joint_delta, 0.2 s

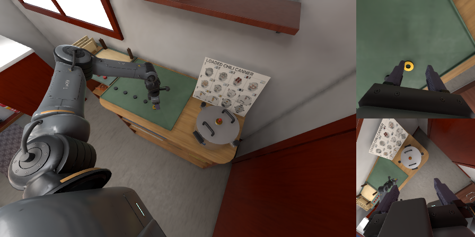R joints 153 1 -139 53 74 109 -54, 450 -13 745, 16 11 -98, -31 -94 -16, 94. L joints 92 69 -123 90 -59 1 -103, 424 499 74, 0 0 -100, -56 -83 0, 56. Torso joints 767. Base. Head 47 63. Camera 203 46 790, 31 33 -89, 73 -68 0

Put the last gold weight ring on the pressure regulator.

R500500501500498501499500 L475517503468520509462500
